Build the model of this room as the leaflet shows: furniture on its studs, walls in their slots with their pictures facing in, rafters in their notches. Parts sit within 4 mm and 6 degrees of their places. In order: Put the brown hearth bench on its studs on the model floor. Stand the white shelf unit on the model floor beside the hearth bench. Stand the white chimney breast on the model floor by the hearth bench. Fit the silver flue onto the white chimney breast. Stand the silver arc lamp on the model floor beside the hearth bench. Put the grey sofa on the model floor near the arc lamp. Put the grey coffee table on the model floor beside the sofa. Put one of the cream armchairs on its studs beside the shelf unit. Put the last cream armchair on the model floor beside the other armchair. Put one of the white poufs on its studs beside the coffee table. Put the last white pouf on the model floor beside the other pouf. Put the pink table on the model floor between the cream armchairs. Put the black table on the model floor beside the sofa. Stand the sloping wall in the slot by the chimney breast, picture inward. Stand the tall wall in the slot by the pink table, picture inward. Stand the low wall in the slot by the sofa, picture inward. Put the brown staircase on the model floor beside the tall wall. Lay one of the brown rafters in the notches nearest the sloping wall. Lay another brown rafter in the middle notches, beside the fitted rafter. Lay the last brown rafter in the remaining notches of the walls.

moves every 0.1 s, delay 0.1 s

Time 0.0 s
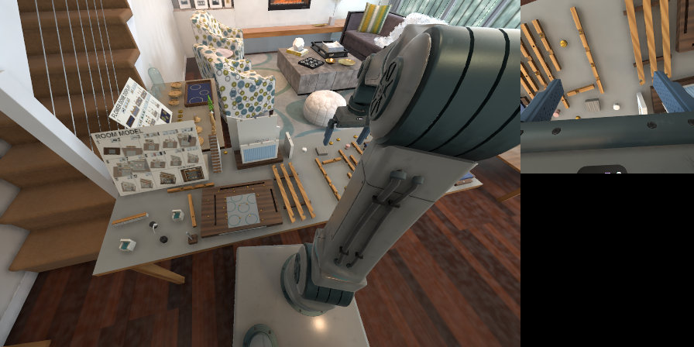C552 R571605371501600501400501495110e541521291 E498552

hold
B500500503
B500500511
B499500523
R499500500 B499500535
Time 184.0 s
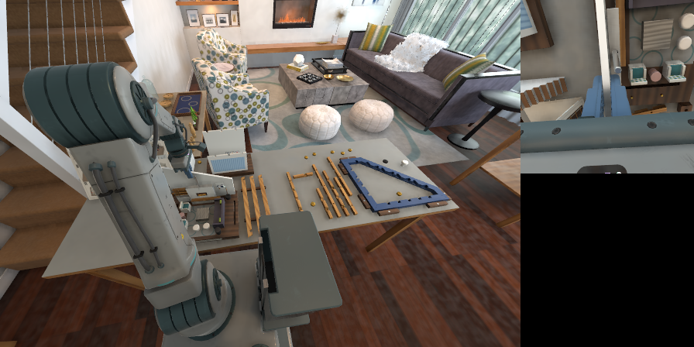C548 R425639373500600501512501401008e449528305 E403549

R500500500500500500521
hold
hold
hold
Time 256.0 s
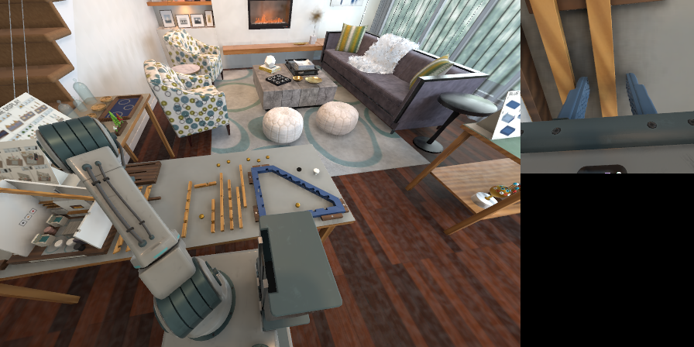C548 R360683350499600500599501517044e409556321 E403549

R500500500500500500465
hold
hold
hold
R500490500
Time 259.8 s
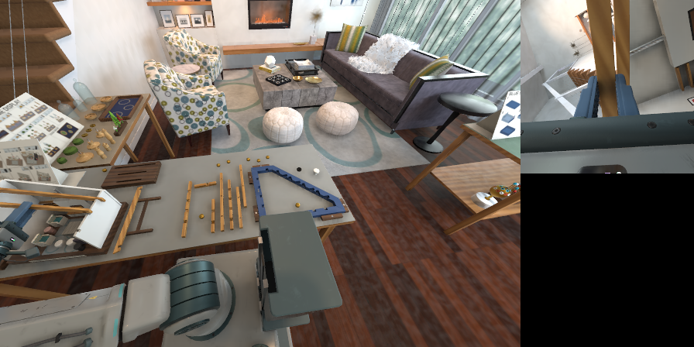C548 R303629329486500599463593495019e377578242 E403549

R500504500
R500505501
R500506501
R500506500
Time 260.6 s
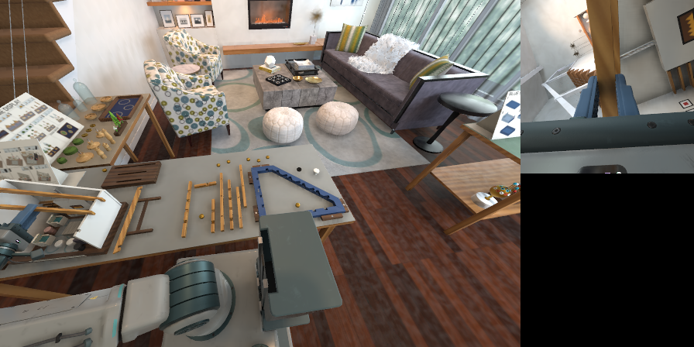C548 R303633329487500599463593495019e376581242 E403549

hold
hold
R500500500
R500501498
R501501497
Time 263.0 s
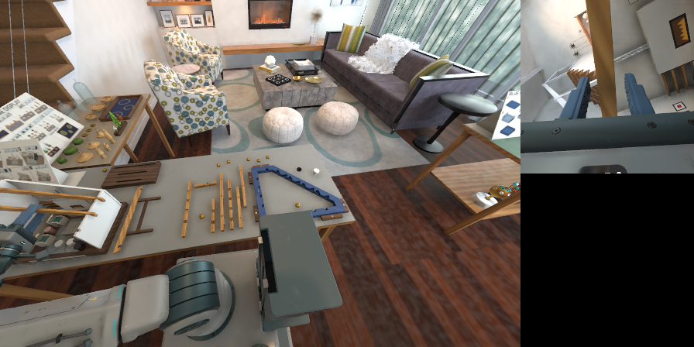C548 R303636328487500599462593495041e375582241 E403549

R505486474498500497500
R509475479496500493500
R516478492490499484500
R523491504484497475540
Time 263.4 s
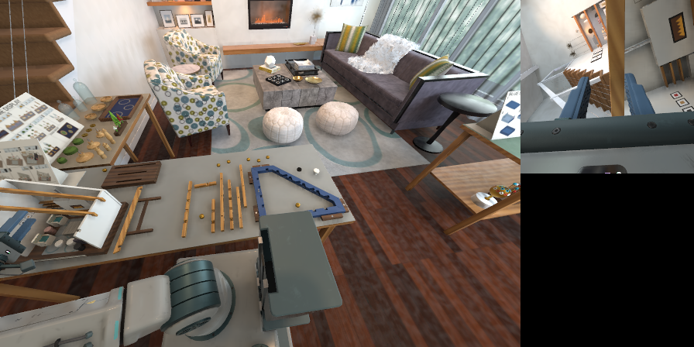C548 R306629319486505599470595491041e382570238 E403549

R526500510481495471540
R526504510481493470531
R526506509481491471500
R526506509481489472500
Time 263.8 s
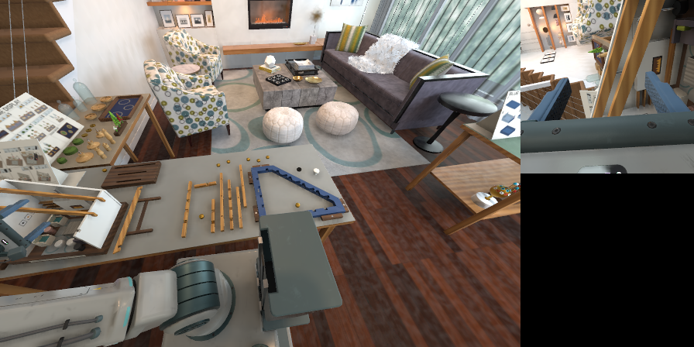C548 R317629322487536592514593465090e392551250 E403549

R526506508481486473500
R526506507480484474500
R526505507480483475500
R527505508480481477500
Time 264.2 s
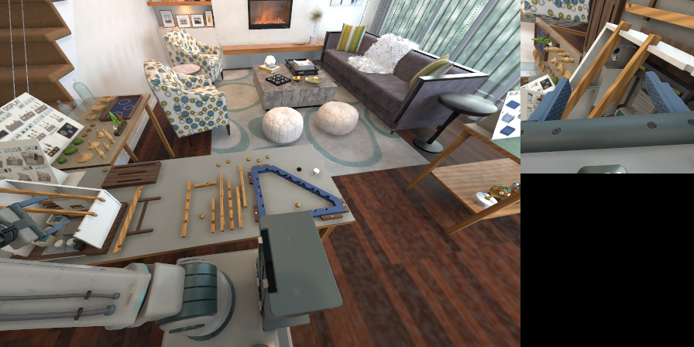C548 R328632326489564576555567451090e404539265 E403549

R527505507480479478500
R526504506480477480500
R526504506479476482500
R526504506479475484500
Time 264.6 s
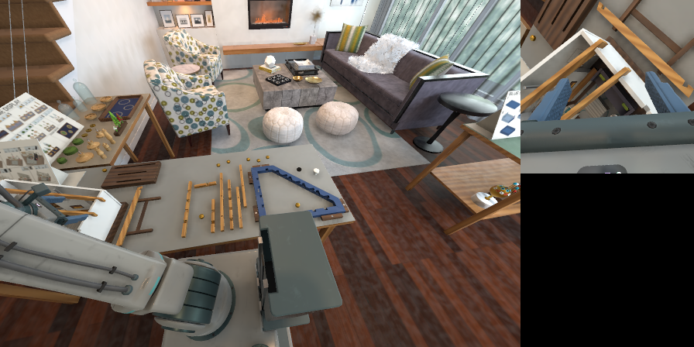C548 R339633329493586551586532460090e415533279 E403549

R527504506479473487500
R527505505478473489500
R526507505479473491500
R524511505480474493500
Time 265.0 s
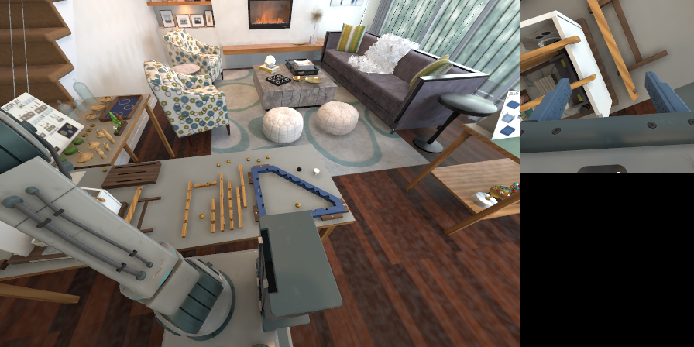C548 R351635332496598521599506491090e423531292 E403549

R519515504484480495500
R512517502489487498500
R505512500495493499500
hold
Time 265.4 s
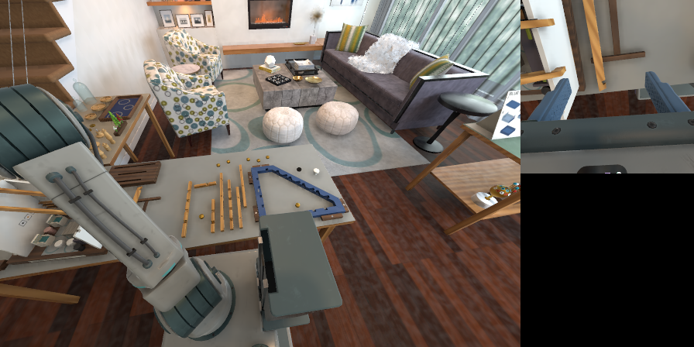C548 R358641333499600501599501516090e425534301 E403549

R501500500
hold
hold
hold
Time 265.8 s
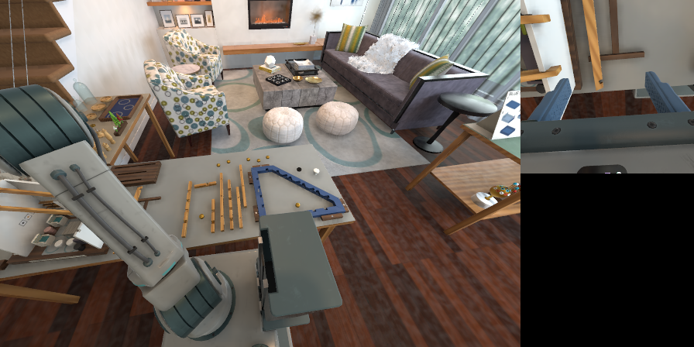C548 R358642333500600501599500517090e424534301 E403549

R499512508
R497525516
R496538525
R496545528
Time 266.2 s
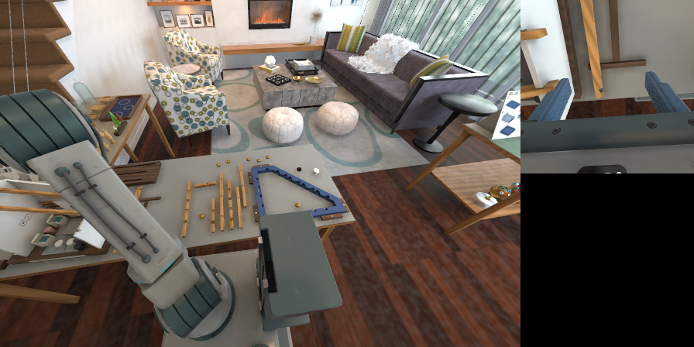C548 R357651340500600500599500517090e420539307 E403549

R496550527
R496551522
R498549513
R499544505
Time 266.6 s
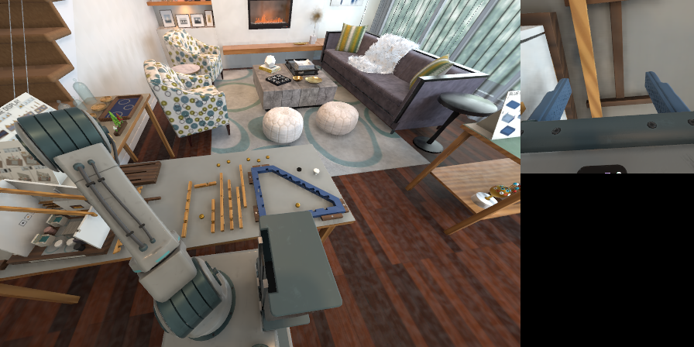C548 R356673349500600500599500517090e411552318 E403549

R499533500
R500522499500500501460
R500510500500500501460
R501503500500500500460
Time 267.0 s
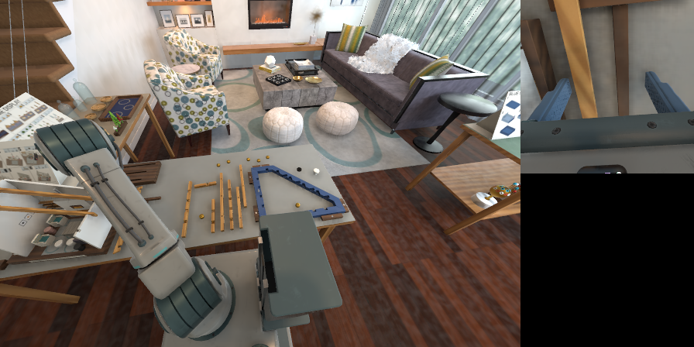C548 R355683349499600500599501517060e408558321 E403549

R500500500500500500460
R500500500500500500460
R500500500500500500471
hold
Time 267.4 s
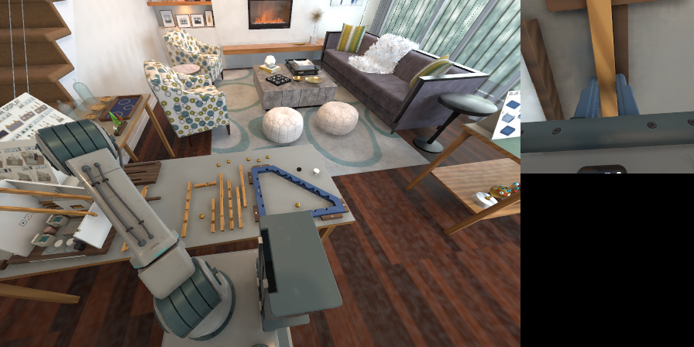C548 R355683349499600500599501517019e408558321 E403549

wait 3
R500490500
R500478500
R500461500
R499449499501502500500
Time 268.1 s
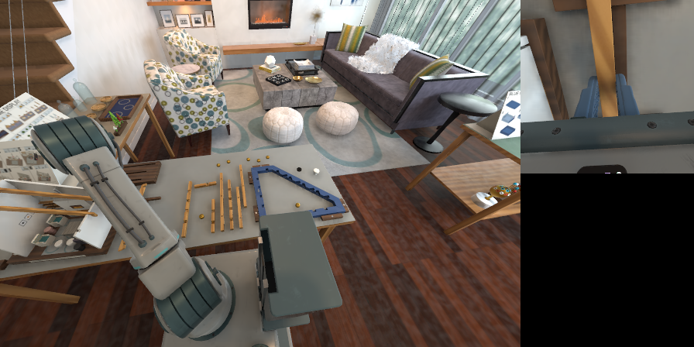C548 R355674349499600500599501517019e411553319 E403549

R497440498502503500500
R496436497503504500500
R493435496506507501500
R490437494509511502500
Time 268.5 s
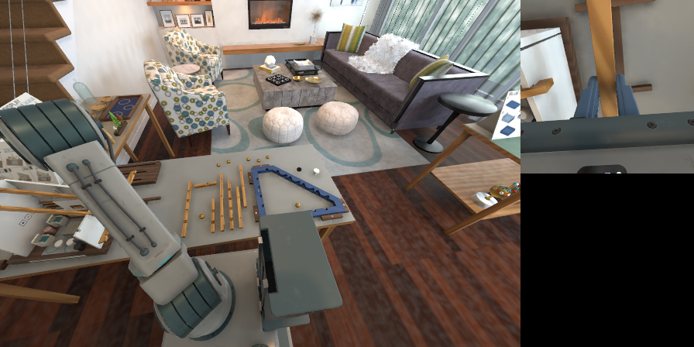C548 R354648348498600506599501510019e419540308 E403549

R484441490513517503500
R479448488517523505500
R475463485520526509500
R474478484522528512500
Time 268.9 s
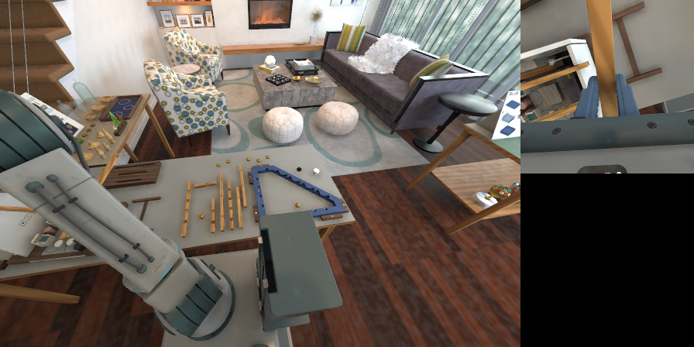C548 R345626343495595529597511480019e420532291 E403549

R473487483523528514500
R472489482523527517500
R473489482522525520500
R474489482521524522500
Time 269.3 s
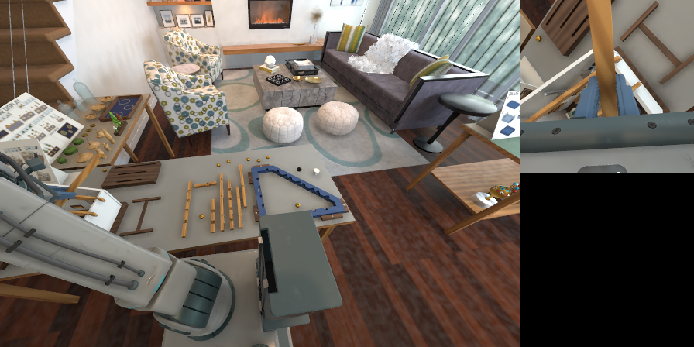C548 R334620335491579561577544454019e414533276 E403549

R473489482521522524500
R472489481522520525500
R473488481521518527500
R473487481521516529500
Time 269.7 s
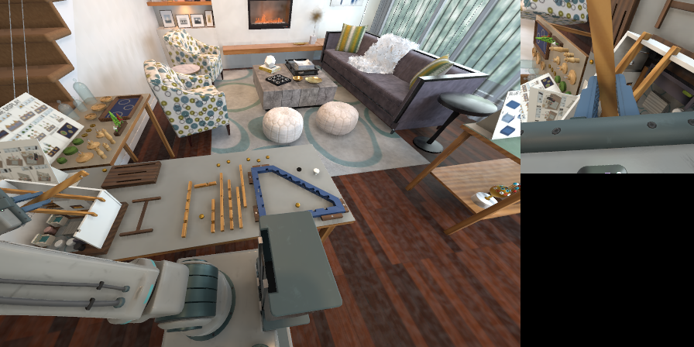C548 R322616326488553584539580455019e404539260 E403549

R474488481521514531500e474526468
R474491479520511531500
R474498479520508532500
R475508480520506531500
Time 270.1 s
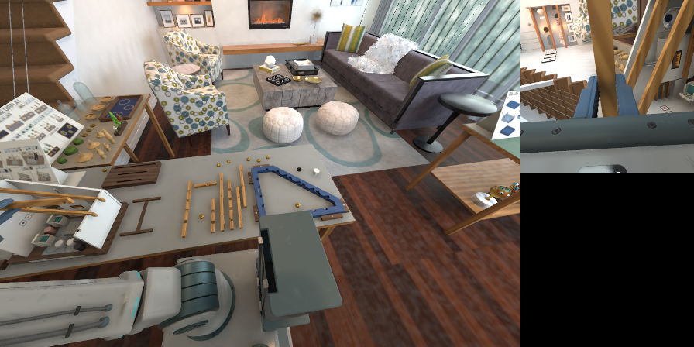C548 R311612317486521597491597478019e392552246 E403549

R479526483516503525500
R486539489511501518500
R494536495506500510500
R499526499
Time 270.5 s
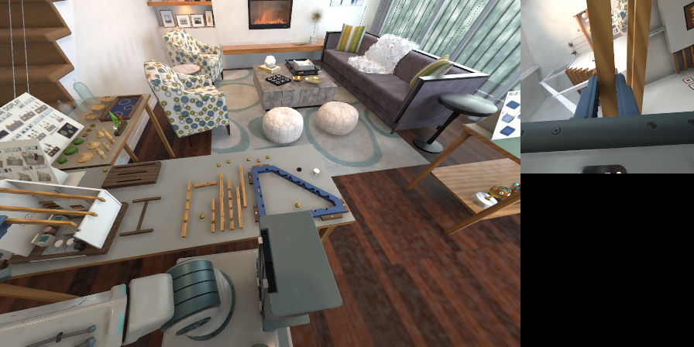C548 R305625312486500599463593495019e382572237 E403549

R501513500
hold
hold
hold
R499501500
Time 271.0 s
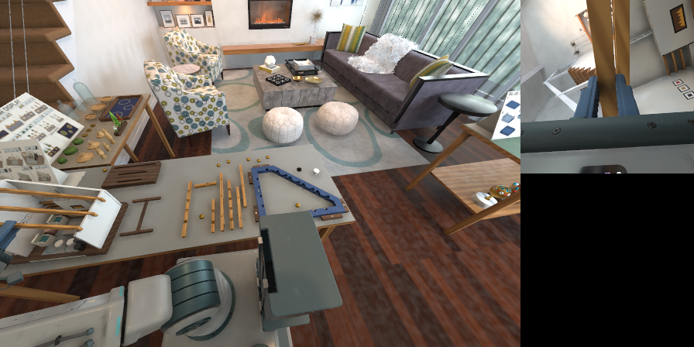C548 R305629312486500599463593495019e380574237 E403549

R499503500
R499505501
R500506501
R500506500
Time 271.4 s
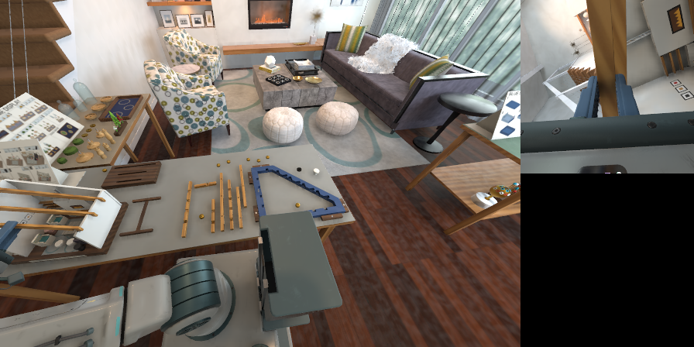C548 R305631312486500599463593495019e380575237 E403549

R500506500
R500505500
R500504500
R500503501
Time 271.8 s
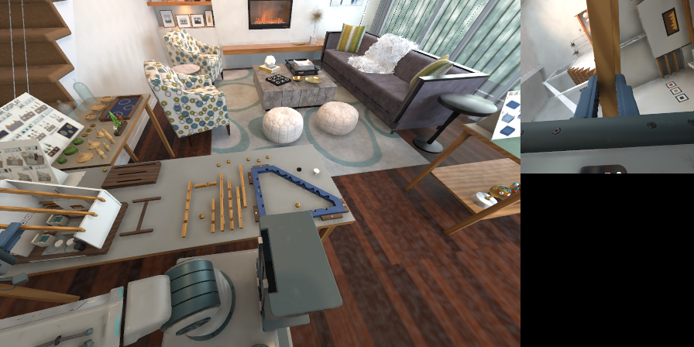C548 R305633312486500599463593495019e379577237 E403549

R500503502
hold
hold
R500501499
R501501497
